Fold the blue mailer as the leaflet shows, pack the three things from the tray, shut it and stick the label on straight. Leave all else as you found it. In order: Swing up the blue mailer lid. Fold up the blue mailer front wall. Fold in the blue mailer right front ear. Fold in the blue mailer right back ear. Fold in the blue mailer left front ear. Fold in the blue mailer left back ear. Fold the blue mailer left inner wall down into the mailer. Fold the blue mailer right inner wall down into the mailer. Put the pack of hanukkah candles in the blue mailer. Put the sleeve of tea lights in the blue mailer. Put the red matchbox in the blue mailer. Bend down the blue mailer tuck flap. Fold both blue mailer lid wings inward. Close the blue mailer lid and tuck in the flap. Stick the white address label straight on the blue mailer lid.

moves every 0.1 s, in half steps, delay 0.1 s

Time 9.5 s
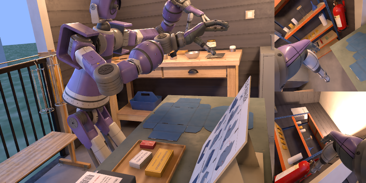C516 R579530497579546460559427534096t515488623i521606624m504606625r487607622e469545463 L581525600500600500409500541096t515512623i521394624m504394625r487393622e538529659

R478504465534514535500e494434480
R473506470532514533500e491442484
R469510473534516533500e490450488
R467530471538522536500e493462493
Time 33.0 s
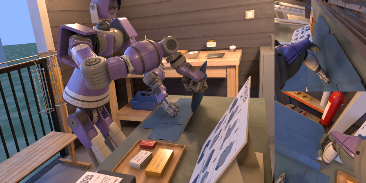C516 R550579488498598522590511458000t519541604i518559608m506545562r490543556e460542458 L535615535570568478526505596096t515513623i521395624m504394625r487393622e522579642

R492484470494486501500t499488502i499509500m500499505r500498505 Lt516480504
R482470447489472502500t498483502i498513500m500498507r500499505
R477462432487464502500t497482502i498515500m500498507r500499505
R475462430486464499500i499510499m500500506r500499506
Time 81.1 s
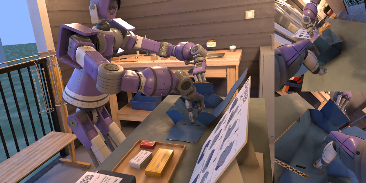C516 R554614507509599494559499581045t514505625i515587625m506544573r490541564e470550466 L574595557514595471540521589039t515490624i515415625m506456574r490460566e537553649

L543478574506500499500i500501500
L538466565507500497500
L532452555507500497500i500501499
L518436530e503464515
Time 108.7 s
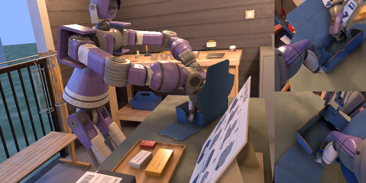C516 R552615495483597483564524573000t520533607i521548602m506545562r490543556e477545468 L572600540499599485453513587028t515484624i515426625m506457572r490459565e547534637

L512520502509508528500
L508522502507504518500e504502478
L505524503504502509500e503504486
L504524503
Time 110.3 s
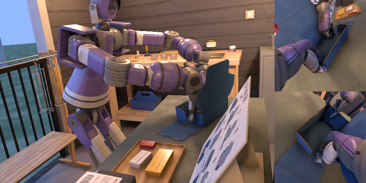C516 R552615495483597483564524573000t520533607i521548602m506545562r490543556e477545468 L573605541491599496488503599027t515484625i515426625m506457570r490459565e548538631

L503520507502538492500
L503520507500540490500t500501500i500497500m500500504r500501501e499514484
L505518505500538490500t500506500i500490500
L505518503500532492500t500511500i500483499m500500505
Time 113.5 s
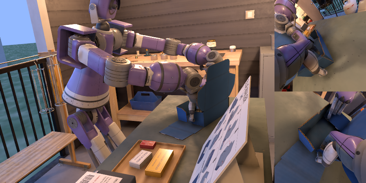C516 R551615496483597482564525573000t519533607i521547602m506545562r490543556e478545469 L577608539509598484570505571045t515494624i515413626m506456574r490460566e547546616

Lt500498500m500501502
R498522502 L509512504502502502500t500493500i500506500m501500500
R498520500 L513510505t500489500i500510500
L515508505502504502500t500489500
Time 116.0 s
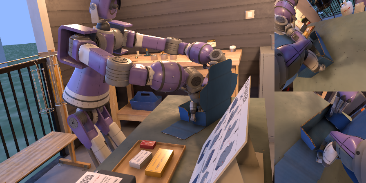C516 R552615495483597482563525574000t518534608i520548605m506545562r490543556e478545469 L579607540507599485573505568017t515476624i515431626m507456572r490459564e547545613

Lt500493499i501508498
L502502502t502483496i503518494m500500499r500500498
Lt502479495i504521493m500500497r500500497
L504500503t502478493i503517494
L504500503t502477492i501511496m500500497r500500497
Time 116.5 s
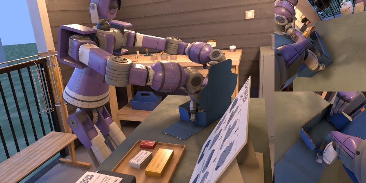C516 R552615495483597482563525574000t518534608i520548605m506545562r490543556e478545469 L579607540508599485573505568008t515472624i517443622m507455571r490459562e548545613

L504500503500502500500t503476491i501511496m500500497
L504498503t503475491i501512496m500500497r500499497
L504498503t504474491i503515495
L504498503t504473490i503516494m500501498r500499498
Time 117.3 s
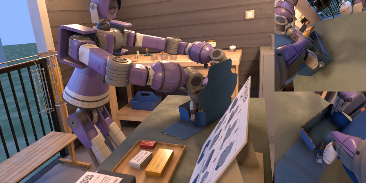C516 R552615495483597482563525573000t518534608i520548605m506545562r490543556e478545469 L581607541508599485574504567001t515465623i516443624m507454565r490457557e548544612

hold
L500500500
Rt501516491i502490493 L500502500497500504500t504478491i503519492m500500499r500499499
R500504498t501513493i502491495 L502504500493500507500t504482493i503515494
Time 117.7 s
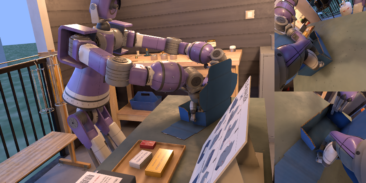C516 R552615495483597482563525573000t518534608i520548605m506545562r490543556e478545469 L580607541507599484574506567001t515465623i516443624m507455563r490457556e547545612

R501502496t501511494i501493496 L504508499490500510500t504485495i502512496
Rt501510495i501494497 L507508497489500512500t504487496i502510497
R501502496t501509495 L506510499492500511500t503488496i501509497
R500500498i501495497 L504514499492500509500t503489497i501509497
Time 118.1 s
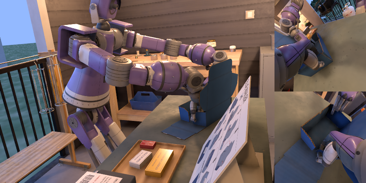C516 R552615494483597482563525574000t519533608i520548605m506545562r490543556e478545469 L581607541499597477573517566002t516465623i516442625m507454563r490457555e546547608

R502500498t501508496i501495498 L504520499495500507500t503490497i501508497
R502498498i501495498 L502524498t503491498
R503500496 L502530500t500492498i501509497
R503500496t501507496 L502536500
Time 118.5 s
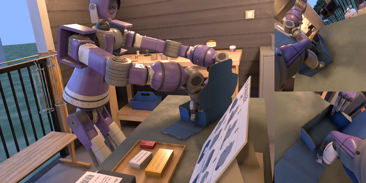C516 R552614494482597482563525574000t519533608i520548605m506545562r490543556e478545469 L581607540496596473573521565003t516466624i516442624m507453561r490457555e546548605

L502538500i501508498
hold
R505502497i501496497
hold
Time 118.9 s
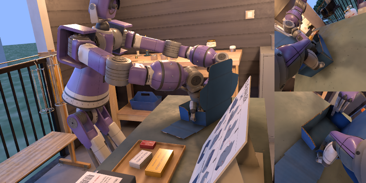C516 R552614494482597481563526574000t519533608i520548605m506545562r490543556e478545469 L581607540497596473573521565004t516467624i516443625m507454561r490457555e545548604

hold
L502542502504498503500
L502546502501498504500
hold
hold
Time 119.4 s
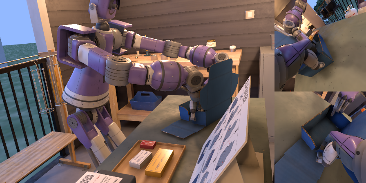C516 R552614495482597481563526574000t519533608i520549605m506545562r490544556e479545470 L581607540496596471573522565004t516467624i516443625m507454560r490457555e545548603

Lt500491498i501506498
L501546504
hold
L501544504
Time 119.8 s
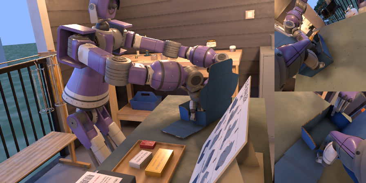C516 R552614494482597481563526574000t519533608i520549605m506545562r490544556e479545470 L581607540496596471573522565004t516468624i516444625m507454560r490457555e545548604

L502534500513500496500
L500524498521500488500
L499516496524500482500
L499512496525500478500
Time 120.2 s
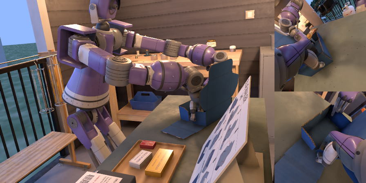C516 R552614494482597481563526574000t519533608i520549605m506545562r490543556e478545469 L582608540505598481574509566003t516466624i516442625m507454560r490457555e547547608

L497512495525500474500e508474510
L496516497526500472500e507472504
L496518497528500471500
L496518497526500472500
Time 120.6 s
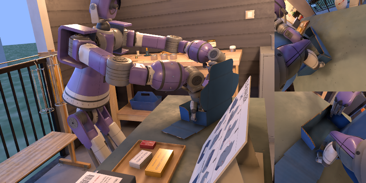C516 R553614494482597482563525574000t519533608i520549605m506545562r490543556e478545469 L582608539524597499574483565003t516466624i516442625m507455562r490457555e548541610

L498516500518500481500
Rt500506497
hold
hold
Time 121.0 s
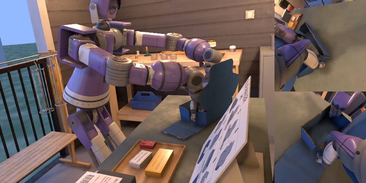C516 R553614494482597482563525574000t518533608i520549605m506545562r490543556e478545469 L581609539531595506572472564004t516467624i516442625m507455562r490457555e549539609

Lt501481493i503516494m500501502r500501501
Lt503469486i506528486r500501502
L501514504t504462480i507534480m500500501r500501501
hold
Lm500499499r500499499
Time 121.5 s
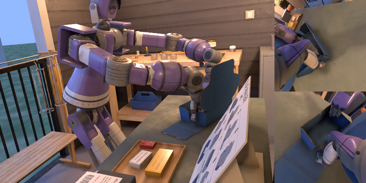C516 R553614494482597482563525574000t518533608i520549605m506545562r490543556e478545469 L581609539531595505572473564001t516465624i516444624m507455564r490458557e549539609

hold
L500514502
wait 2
L503508505492500509500t503466483i506530483
L505502507484502519500t502473488i505523489m500500499
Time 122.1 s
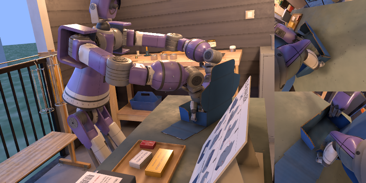C516 R553614494482597482563525574000t518533608i520549605m506545562r490543556e478545469 L581609539529596503572476564001t516465624i516444624m507455563r490457556e548540610

L507500507479502524500t501478491i503519492
L507498505478500526500t501481493i503514494
L507500507478500526500t500484494i500512495
L507504507478500526500t499485495i495509496
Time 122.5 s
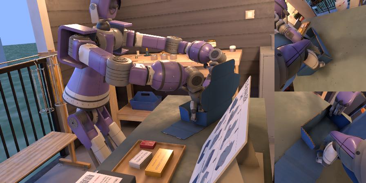C516 R553614494482597482563525574000t518533608i520549605m506545562r490543556e478545469 L582608540512599489575498566003t517467624i519445624m507453561r490457556e547544609

L507510505476500528500t500486496i499507497
L505516505479500524500t500486496i500505498
L503518505486498518500t500486496i500503499
Lt500486496m500502501
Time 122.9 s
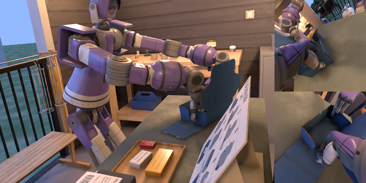C516 R553614494482597481563526574000t518533608i520549605m506545562r490544556e479544469 L582607539497597474574519564005t516470625i517447623m507453562r490457556e545547601

Lt500486496i501505498
hold
Lt500484495i501507497m500502501
Lt501474490i503517492m500502502r500501501
Lt503465485i505524487
Li505524487
L499522504t503465484m500502501r500500499
hold
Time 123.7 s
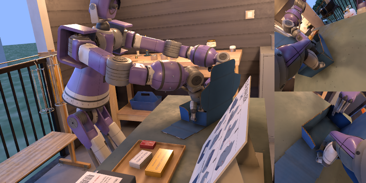C516 R552614494482597481563526574000t518533608i520549605m506545562r490544556e478545469 L582607539497597474574520564003t517469625i517448623m507453562r490457556e545547601

L499522504502500502500
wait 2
L501524506t502470488i504520490r500499500
L501528506t501473490i503517492
L503532507t501476491i503515493
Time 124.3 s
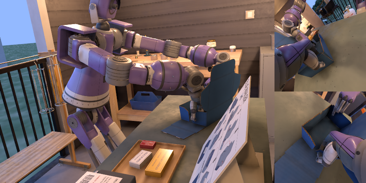C516 R552614494482597481563526574000t518533608i520549605m506545562r490544556e479544469 L582607539497597474574520564003t517469625i517447623m507453562r490457556e545547600

L502534509501502504500t501478492i502513494
L502536509t500479493i500512495e487508465
L500536508504500503500t499480493i500512495e494512489
Lt500480494i502511496e496516501
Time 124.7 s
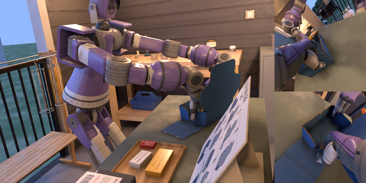C516 R552614494482597481562526574000t518533608i520549605m506545562r490544556e479545469 L583607539496596474575520563004t517469625i517447624m507453562r490457556e544546595

Lt499481494i502510496
hold
Lt499482494
L498538510501498504500e487512475
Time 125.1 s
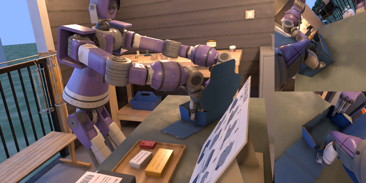C516 R552614494482597481562526574000t518533608i520549605m506545562r490544556e479545469 L583607539497596474575520563004t517469625i517447624m507453562r490457556e544547595

Li501510496e482512458
hold
L496538509
hold
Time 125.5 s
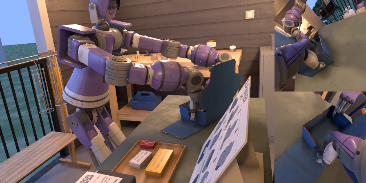C516 R552614494482597481562526574000t518533608i520549605m506545562r490544556e479545469 L583607539496596473575521563004t517469625i517447624m507453562r490457556e542546589

hold
L494538511501500504500
hold
L492536511499500506500
hold
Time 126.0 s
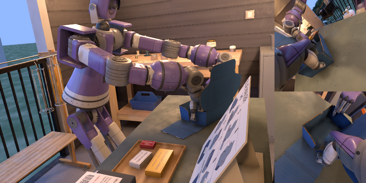C516 R552614494482597481562526574000t518533608i520549605m506545562r490544556e479545469 L583607539495596473575521563004t517469625i517447624m507453561r490457556e542546589

hold
L490536508
hold
hold
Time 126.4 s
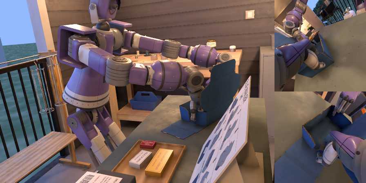C516 R552614494482597481562526574000t518533608i520549605m506545562r490544556e479545469 L583607539494596472574522563004t517470625i517448624m507453562r490457556e542546589

L492536509
hold
hold
L496530509504498501500t499483495i501507497e512520553
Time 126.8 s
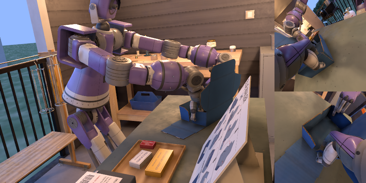C516 R552614494482597481562526574000t518533608i520549605m506545562r490544556e478545469 L583607539494596472575522563004t517470625i517448624m507453562r490457556e542546589

L496524511505498497500t499485496i501505498e523518592
L495518513505498495500t499487497i500503499e518514583
L495512513505498497500t499489497i501503499e510506551
L496510509502500498500t499490497i500503499
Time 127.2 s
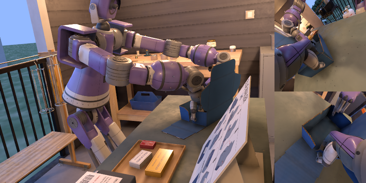C516 R553614494482597481562526574000t518533608i520549605m506545562r490544556e478545469 L582607540498597476575518564004t516468625i516446624m507453562r490457556e546547604

R501502496t502507497i501496499 Lt500492498
L499512506i500503499m500502502r500501501
Lt500493498
Lr500501501
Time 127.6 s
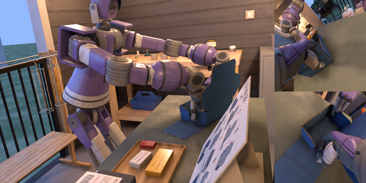C516 R553614494482597481562526574000t519533608i522548605m506545562r490544556e479544469 L582607541498597476575517564004t516468625i516445625m507454562r490457556e546547604

Lt501492498i501505498m500501503r500501501
Lt502482494i503514494r500501502
Lt503471488i505524487r500500501
Lt504466484i506529483m500501502r500499500
Li506529483m500501501r500499498
Lm500501500
hold
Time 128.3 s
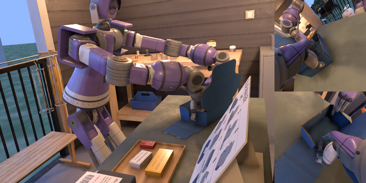C516 R553614494482597481562526574000t519533608i522548605m506545562r490544556e479544469 L582607541498597476575517564001t516466624i516446624m507454563r490457556e546547605

Lm500501500
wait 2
L497508504512500490500t503470487i505525487
L493504503521498478500t502478492i503518492r500499499
L491506502524498472500t502484495i503513495
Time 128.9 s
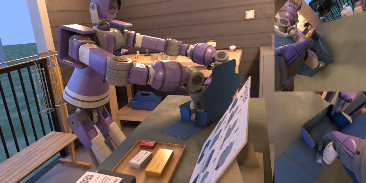C516 R553614494482597481562526574000t519533608i522548605m506545562r490544556e479544469 L582607541506598483575506565001t516466624i518445624m507455562r490457556e547545609

L491508502524500472500t501489496i500510496
L494512501524500472500t499491497i497508497
L496514499524500470500t499493498i498506498
L496514499526500471500t501494499i500504499r500501501
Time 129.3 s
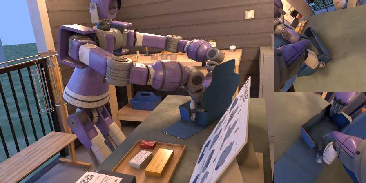C516 R553614494482597481562526574000t519533608i522548605m506545562r490544556e479544469 L581608541526597500574480564002t516467624i516444625m507455563r490456555e549540612

L498514500524500472500t501495499i500503499m500500502r500501502e505474487
L500514500516500483500t501495499m500501503
Lt501495499i501503499m500501503r500501502
Lt500496499i500503499m500501503r500501503
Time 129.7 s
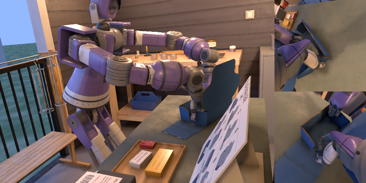C516 R553614494482597481562526574000t519533608i522548605m506545562r490544556e479544469 L581609541538592510570464561004t516468625i516442625m507456565r490458557e549536610

hold
L502508502m500500502r500501502
L502506502497502505500m500500502
L504502503491502513500r500500501
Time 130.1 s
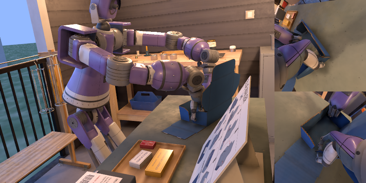C516 R553614494482597481562526574000t519533608i522548605m506545562r490544556e479544469 L581609541537593509571466561004t516468625i516442625m507456568r490459560e549537611

L504502503492502511500m500500502r500500501
hold
Lr500500501
hold
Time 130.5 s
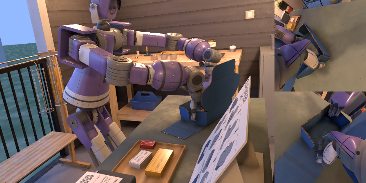C516 R553614494482597481562526574000t519533608i522548605m506545562r490544556e479544469 L581609541532595505573472562003t516467624i516442625m507456570r490459562e549538611

Lt500495499i501508498r500500501
Lt501483495i503519493
Lt503470487i506531484m500500498r500500498
Lt504463481i508537477m500500497
Lr500500497
L500502500500500502500t504465482m500500497r500499497
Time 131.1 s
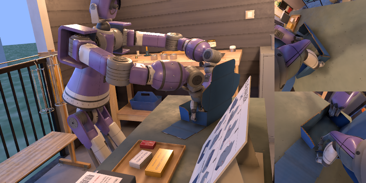C516 R553614494482597481562526574000t519533608i522548605m506545562r490544556e479544469 L581609541532595505573472562000t516464624i516446624m507456568r490459560e549538611

L500502500497500504500
L500502502497500505500m500500497r500499498
Rt501508496 L502502502495500507500
L502502502495500507500t504464481m500500497r500499498
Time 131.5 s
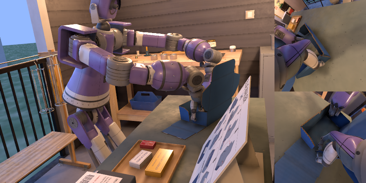C516 R553614494482597481562526574000t519533608i522548605m506545562r490544556e479544469 L581609541529596503574475562000t516465624i517446624m507455566r490458557e549539611

L502502502493500507500
L502502502492500509500
L504502503492500509500
L504502503492500509500i507532479m500501498
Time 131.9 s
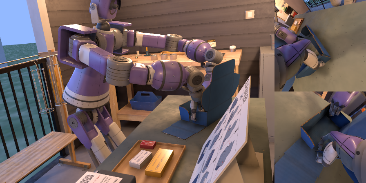C516 R553614494482597481562526574000t519533608i522548605m506545562r490544556e479544469 L581609541525597499575481563000t516465624i517448624m506453566r490457556e548541612

L504502503494498509500
L504502503495498507500
Lm500501499
L502502502497500504500
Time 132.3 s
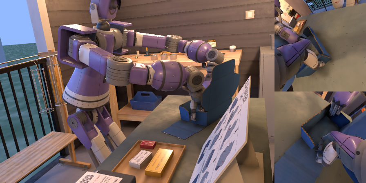C516 R553614494482597481562526574000t519533608i522548605m506545562r490544556e479544469 L581609541522597496575485564001t516466624i517448624m506452566r490457555e548542612

hold
hold
L502506502500500502500t504466484i506528483
L502510502502500500500t504469486i506526485
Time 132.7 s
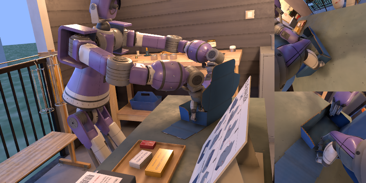C516 R553614494482597481562526574000t519533608i522548605m506545562r490544556e479544469 L581609541522597496576486564001t516465624i517448624m506451566r490457555e548542612

L502512502502500498500t503471487i505524486
L502514502502500498500t503472488i505523487
L502518502502500498500t503473489i505522488
L500520502t503474490
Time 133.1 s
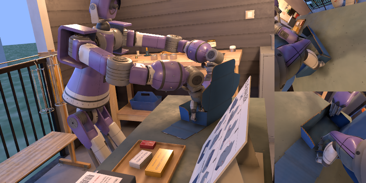C516 R553614494482597481562526574000t519533608i522548605m506545562r490544556e479544469 L581609541524597498575483564001t516466624i517448624m506452565r490457555e548541611

L502520502502500500500t503475490i504521489m500502499
L502520502
Li504519490m500502499
hold
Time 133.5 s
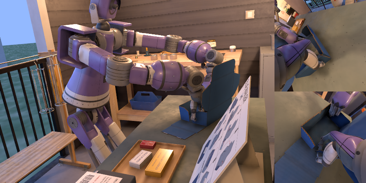C516 R553614494482597481562526574000t519533608i522548605m506545562r490544556e479544469 L581610541525597498575482564001t517467624i517449623m506453564r490457555e548541611

hold
L503516505497500504500t502477492i503515493
L503516505495500507500t502480493i502512495m500501499
L505514507491500515500t502481494i502510496
L507512507486500518500t502482494i502509496
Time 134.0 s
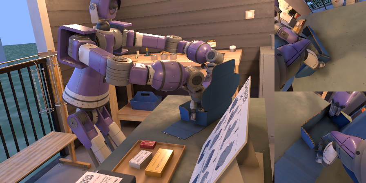C516 R553614494482597481562526574000t519533608i522548605m506545562r490544556e479545469 L581610541521598495576487564002t516468625i517449623m506452564r490457555e548543611

L507510507484500521500t501482494i501507497
L508508510481500523500t502482495i501506498m500502500
L508510510481500525500t502482495i501504499
L510514510483498523500i501503499m500502500
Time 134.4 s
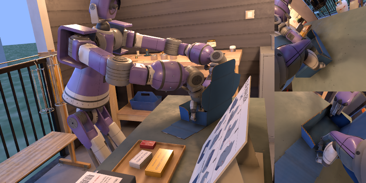C516 R553614495482597481562526574000t519533608i522548605m506545562r490544556e479544469 L581609540508598483577505564006t516472625i518451623m506450566r490457555e547546609

L508516510486498520500t500480494i500504498m500502500
L506518509489498514500m500502500
Lm500503500
Lm500503500
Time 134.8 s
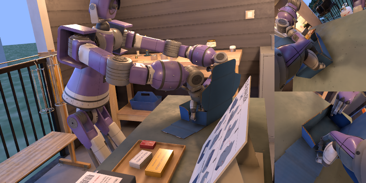C516 R552614495482596481562526574000t519533608i522548605m506545562r490544556e479544470 L581609541501597477576514563008t515473626i517451622m506448568r490457555e546548606

hold
L505520507
hold
hold
L503524507t501481495i501503499
